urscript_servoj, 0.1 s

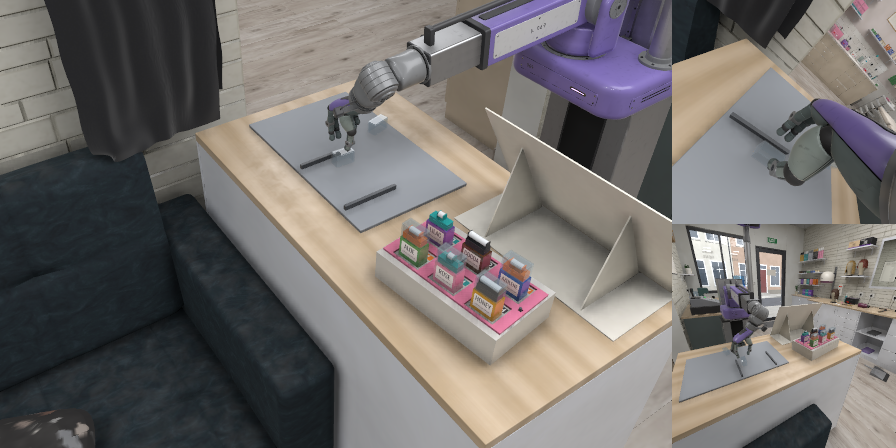R joints 2 85 120 -37 -87 94, 656 -133 956, 0 0 -100, -5 -100 0, 36, tips 15 22 122, 24 73 123, 7 73 123, -8 31 78, -18 32 70. Torso joints 709. Base. Camera 1453 959 1869, -44 -61 -65, -82 58 1
servoj([0.0358, 1.4842, 0.120, -0.6466, -1.5142, 1.6369])
rq_move(155)
set_thumb([0.015, 0.022, 0.122])
set_index([0.024, 0.073, 0.123])
set_middle([0.007, 0.073, 0.123])
set_ring([-0.008, 0.031, 0.078])
set_little([-0.018, 0.032, 0.070])
set_torso([0.709])
set_base([0.000, 0.000, 0.0000])

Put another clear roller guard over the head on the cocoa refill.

servoj([0.0369, 1.4691, 0.117, -0.6462, -1.4975, 1.6588])
set_ring([-0.009, 0.030, 0.077])
set_base([0.000, 0.000, 0.0004])
